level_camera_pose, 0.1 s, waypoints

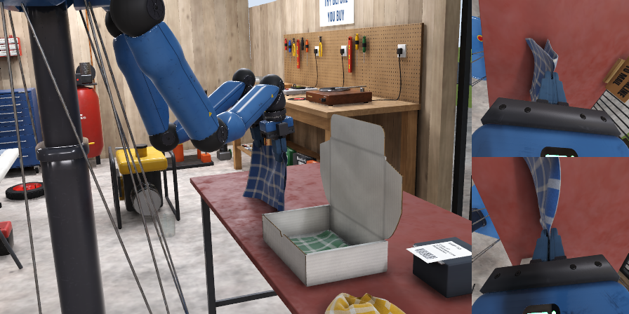R 124 352 1509, 10 99 5, 92 -11 38, 7. L 64 333 1658, 19 98 9, 90 -21 38, 2. Base. Camera 527, -1 22 97, 100 5 0
R531588627510599505592489538007 L516583665519598509590479538002 B500500500

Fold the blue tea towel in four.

R535586632511599506588487546005 L518581667521597511586477545000
